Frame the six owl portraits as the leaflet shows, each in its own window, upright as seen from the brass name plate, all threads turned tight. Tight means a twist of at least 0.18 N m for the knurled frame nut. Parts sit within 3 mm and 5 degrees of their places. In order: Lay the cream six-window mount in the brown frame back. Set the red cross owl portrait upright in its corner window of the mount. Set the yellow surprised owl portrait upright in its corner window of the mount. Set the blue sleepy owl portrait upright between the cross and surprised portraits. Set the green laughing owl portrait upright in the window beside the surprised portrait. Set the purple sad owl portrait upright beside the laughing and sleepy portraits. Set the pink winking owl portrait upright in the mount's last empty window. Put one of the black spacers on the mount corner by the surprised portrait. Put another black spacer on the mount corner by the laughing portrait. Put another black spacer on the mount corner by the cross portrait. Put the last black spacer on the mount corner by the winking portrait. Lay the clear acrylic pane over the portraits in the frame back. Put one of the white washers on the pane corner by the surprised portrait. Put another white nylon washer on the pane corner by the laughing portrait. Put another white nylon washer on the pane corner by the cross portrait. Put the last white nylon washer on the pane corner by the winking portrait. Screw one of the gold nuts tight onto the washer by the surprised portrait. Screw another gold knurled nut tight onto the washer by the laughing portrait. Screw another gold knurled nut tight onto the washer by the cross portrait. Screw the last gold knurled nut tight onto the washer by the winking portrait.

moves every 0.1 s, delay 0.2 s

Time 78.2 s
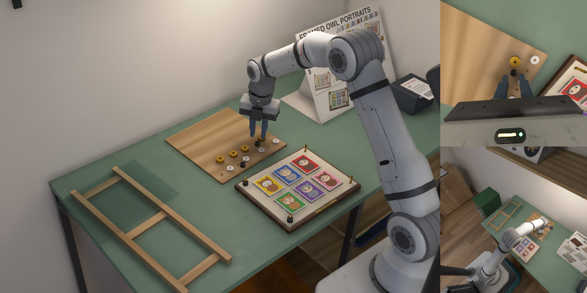C538 R532748574500600500595500468022e575641507

R500517500
R500519500
R500516500
R500509499
hold
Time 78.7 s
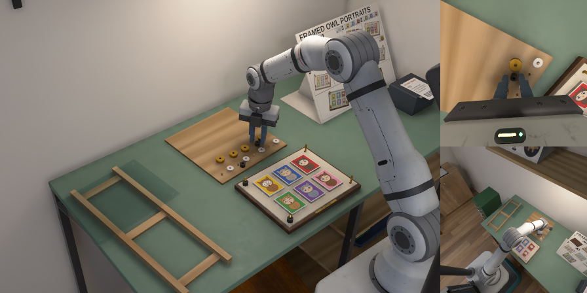C538 R532755574500600500595500468022e573643509

R500500500
R500500500500500500484
hold
hold
hold
hold
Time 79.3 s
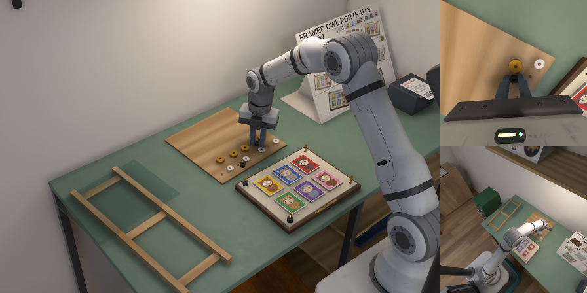C538 R532756574500600500595500468015e573644510

hold
R501484500
R503468499500501500500
R518460495500508500500
R535466490500516500500
R550479486500523500500
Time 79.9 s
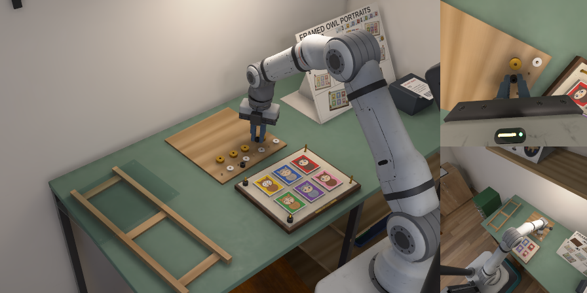C538 R533750574500600500595500468014e574641507

R558492483499527500500
R558499483499527499500
R553501485500524499500
R538505489500517499500
R522509493500510500500
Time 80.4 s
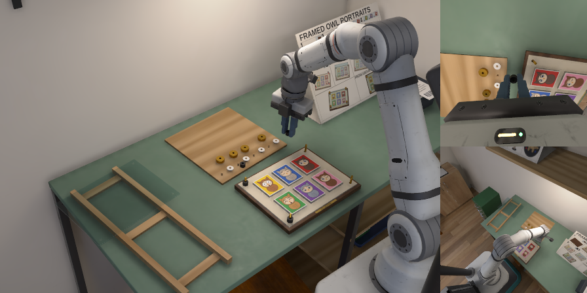C538 R560741565500600500572500431014e591627495

R508507498
R502503499500501500500
hold
R500500500
hold
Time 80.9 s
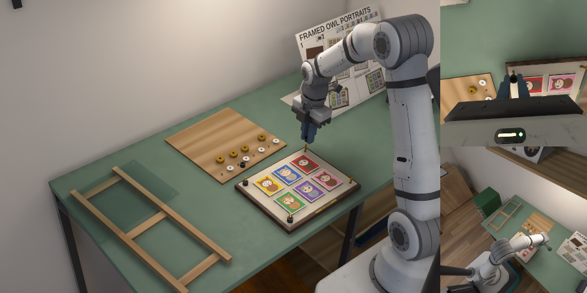C538 R568743563500600500562500422014e594626495

R499505500
R499509499
R499509499
R500506500
R500505500
R500504500
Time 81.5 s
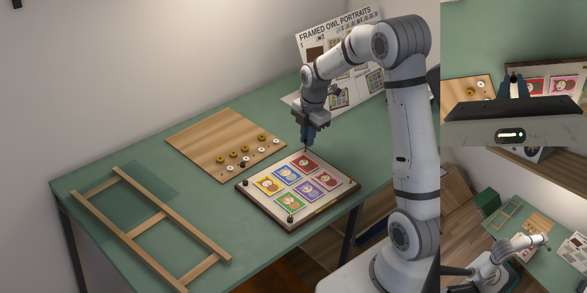C538 R568746562500600500562500422014e593628496

R500502500
hold
R500500500
hold
R500501500
R500505500
R500510500
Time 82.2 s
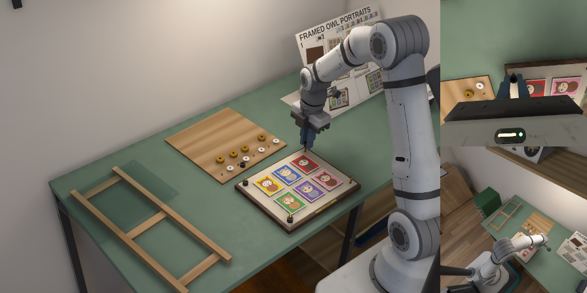C538 R567748563500600500562501422014e593628497

R500512500
R500511500
R500507500
R500503500500500500510
R500500500500500500507
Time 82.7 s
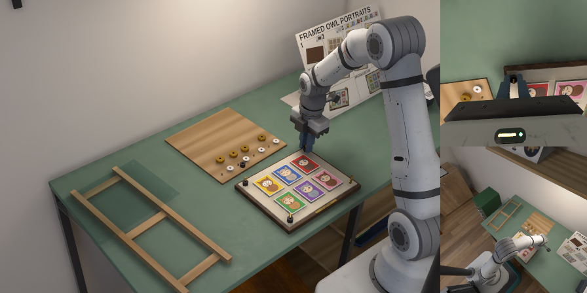C538 R567753563500600500562500422014e592630500

hold
hold
R500497500
R500484499
R496470498500501500500
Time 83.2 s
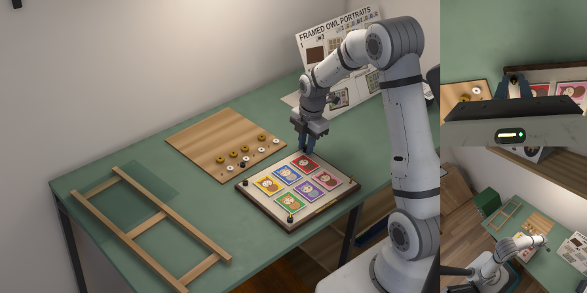C538 R567753563500600500562500422021e592630500

R478468493500504500500
R457477488500508500500
R442489484499510500500
R437496483499511500500
R437499482500511500500
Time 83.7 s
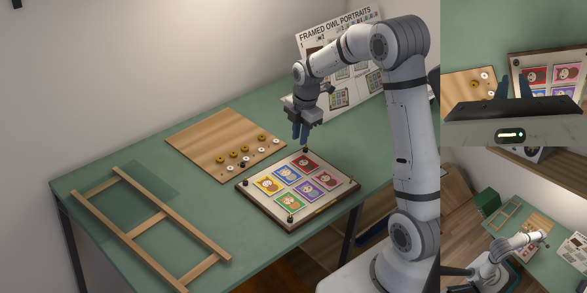C538 R556741559500600501556501417021e588627493

R437501482500511500500
R442505483500510500500
R451510486500509501500
R470517492500505501500
R489520497500502501500
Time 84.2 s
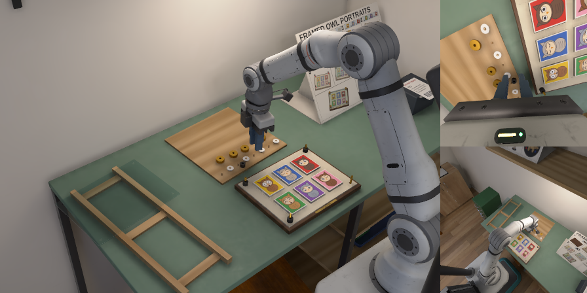C538 R527741552501600500541500409021e575631492

R500514500
hold
hold
hold
R501500500500484500500
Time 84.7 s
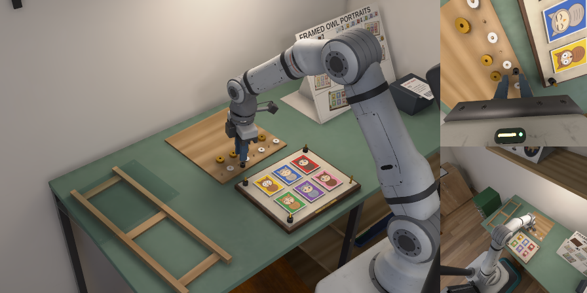C538 R519748550500600500536500407021e570635494

R501500499500467500500
R502499498500454500500
R502499497500448500500
R503499497500445500500
R503500497500444500500
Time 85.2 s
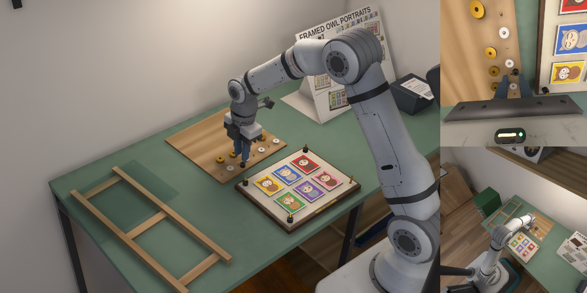C538 R519748550500600500570500428021e570635494

R503500497500445500500
R502500497500448500500
R502500498500458500500
R501500499500469500500
R501500500500483500500
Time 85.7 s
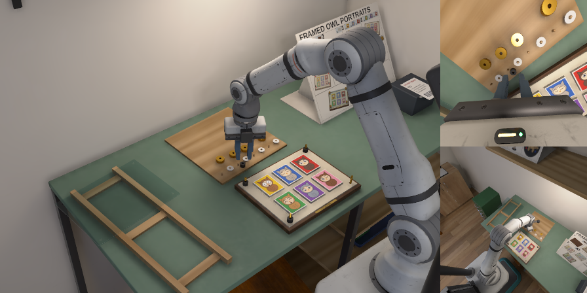C538 R521748548500600500597500525021e571633493

hold
hold
hold
R500509499
R500517499
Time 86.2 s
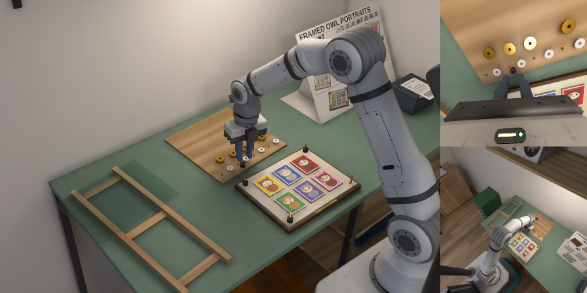C538 R521748548500600500590500545021e571633493

R500520499
R500515500
R500509500
R500504500
hold
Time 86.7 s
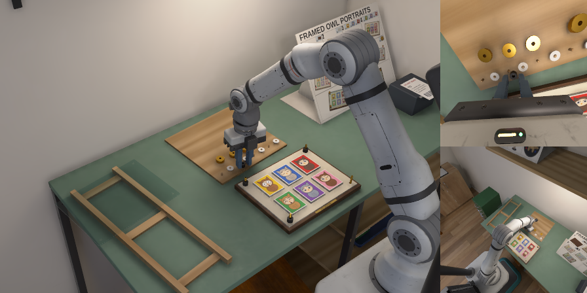C538 R521755548500600500590500544021e568636496

hold
R500499500501500500485
hold
R500500500500500500500
hold
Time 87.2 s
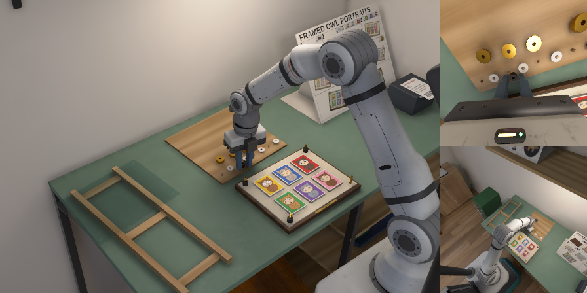C538 R521756548500600501590500544016e568636496

hold
hold
R501485499
R503469499500501500500
R516461496500508500500
R533465492500517500500
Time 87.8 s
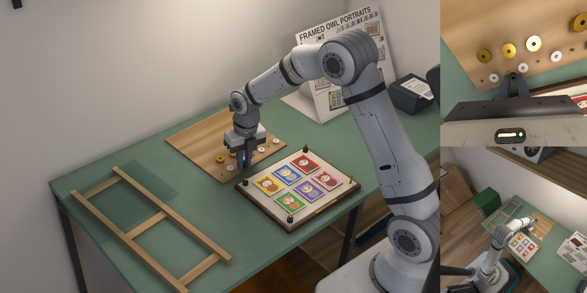C538 R521752548500600500590500544015e571634493

R549479487500526500500
R558492485500531500500
R561499484499533499500
R562500484499533499500
R563500484500533499500
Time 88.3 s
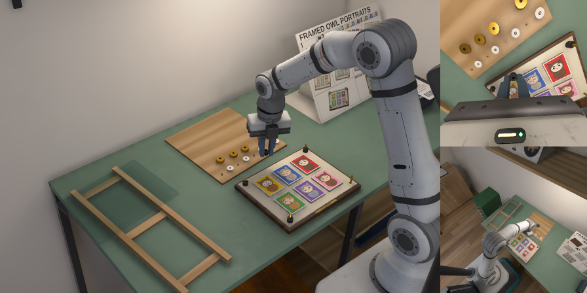C538 R542741542499600501600501506015e587623483

R563500484500533500500
R562500484500533500500
R561500484500533499500
R558500485500531499500
R552500487499527499500
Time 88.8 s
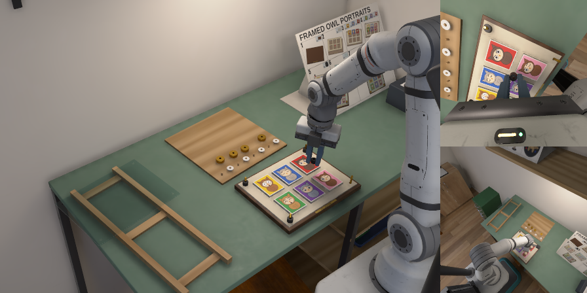C538 R571741533499600500589501454015e600617473

R536505492500519499500
R520509496500511499500
R508508498500505499500
R503503500
hold
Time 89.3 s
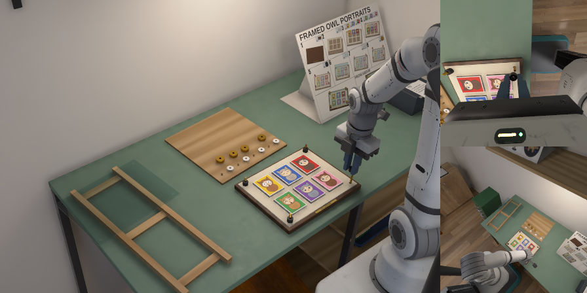C538 R593743527500600500562500422015e607615467

hold
R500504501
R499508500
R499508500
R500506500
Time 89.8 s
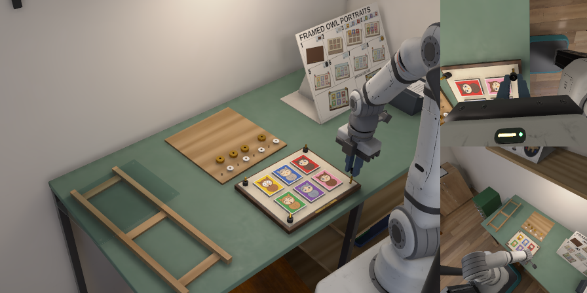C538 R594744527500600500562500421015e607616468

R501505500
R500504500
hold
R500501500
hold
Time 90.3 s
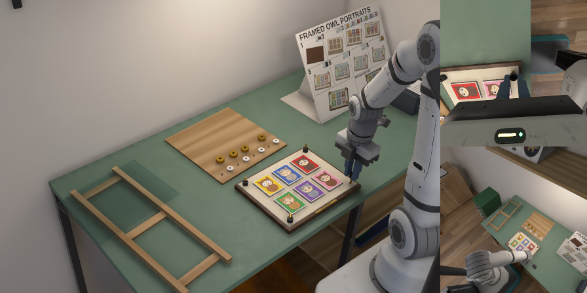C538 R594747527500600500562500421015e606616470

hold
R500505500
R500510500
R500513500
R500511500
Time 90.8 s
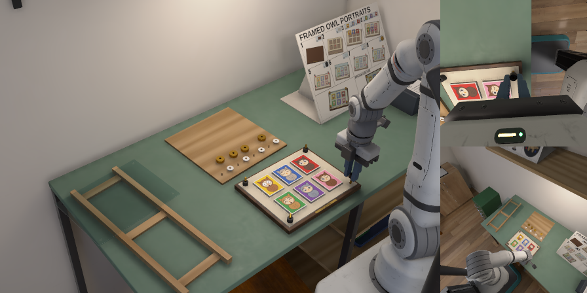C538 R594749527500600500562500421015e606617473

R500506500
R500503500500500500510
R500501500500500500507
hold
hold
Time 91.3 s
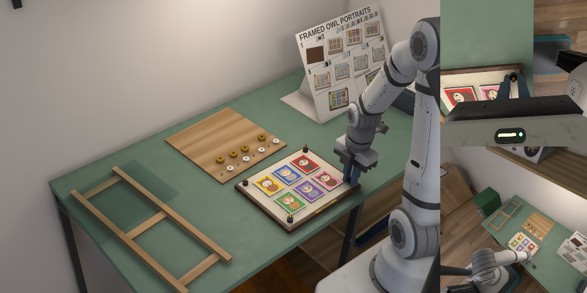C538 R594753527500600500562500421020e605618476

R500497500
R499483500
R495468502499498501500
R477468510497491505500
R456477521494483509503
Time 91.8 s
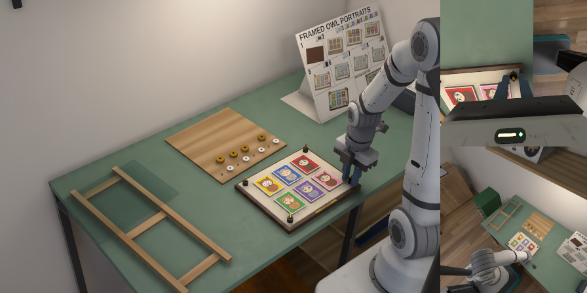C538 R593749527500600500562500422022e606616470

R440489527492478512500
R435495526493477513500
R433497521494477515500
R431497519495477517500
R430497516496477518500
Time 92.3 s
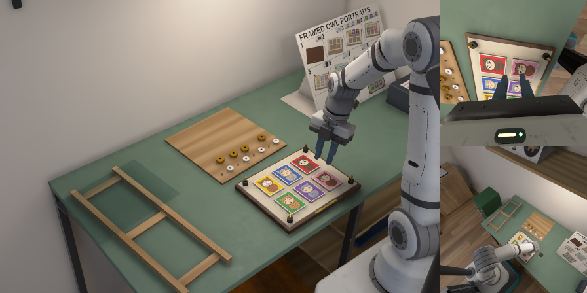C538 R568740538485598488583506445025e599620483

R429497512497477519500
R429497509497477520500
R428497506498477521500
R428498503499477522500
R428497499499478523500
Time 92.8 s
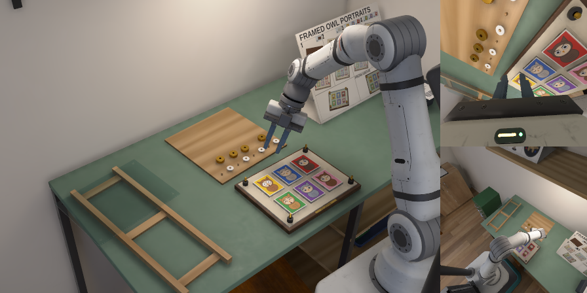C538 R536738545465590472593529478025e588628496

R429498495500478525500
R429498492500479526500
R429499488501479528500
R431499486501480529500
R438500484501482528500
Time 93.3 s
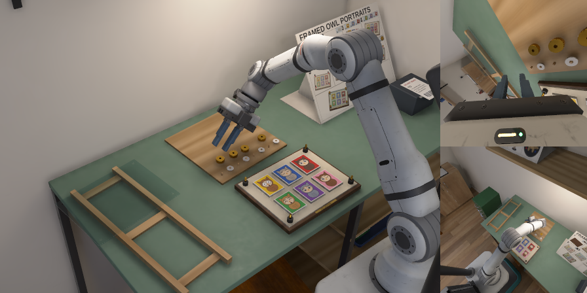C538 R495736545445568452572568515025e569646510

R448502485501485525500
R466508489501490517500
R483514495500496508500
R495511498500499503500
hold
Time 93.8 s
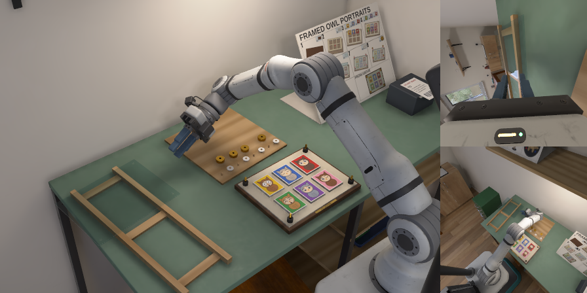C538 R470738538437547437534589532025e556662515

R500500500
hold
R499501500
R493509498
R486517496499500501500
R482523495498500502500
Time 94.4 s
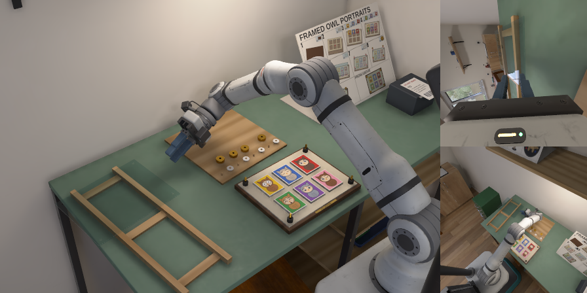C538 R468740538437546437532589532025e555664515

R481523495
R485519495499500501500
R489514494
R493508495
R495503495
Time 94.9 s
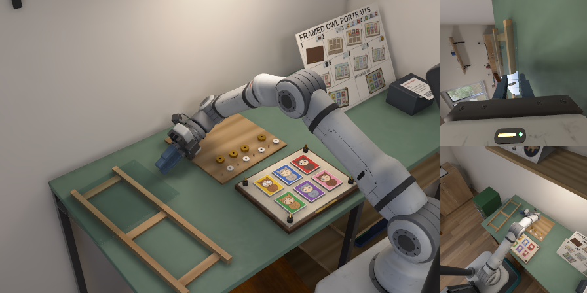C538 R460751536436543436530590530025e549674517

R495501494
R494502493
R493503493
R494503494
hold
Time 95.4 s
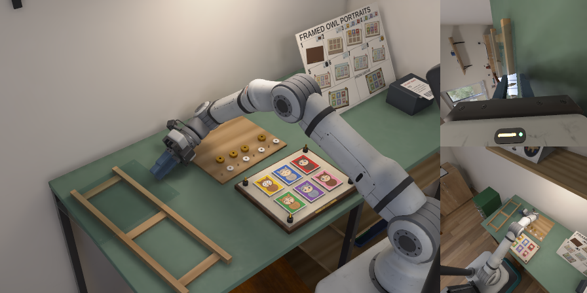C538 R457753533436543436530590530025e547675515

hold
hold
R500500500500500500475
hold
hold
hold
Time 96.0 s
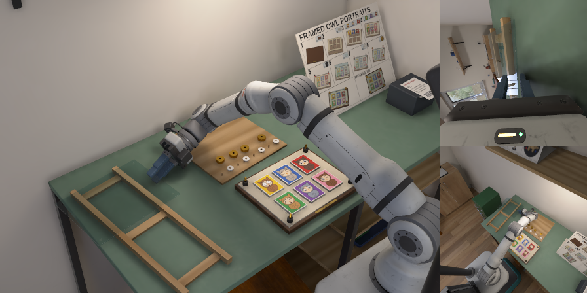C538 R455753532436543436530590530023e546675515

hold
hold
hold
hold
R500491500497500503500
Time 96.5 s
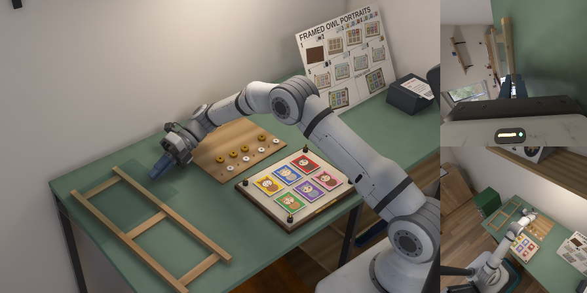C538 R455753532435541436529591529009e546676515

R500481500492500508500
R501477500490500510500
R501477501491500509500
R501472501495500505500
R504465502
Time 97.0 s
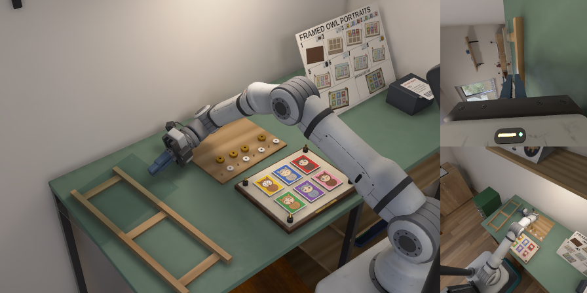C538 R455746531431525432518597517003e547677517

R516460505
R532464510500501501500
R546477516
R554490518499501501500
R557498517498501501500
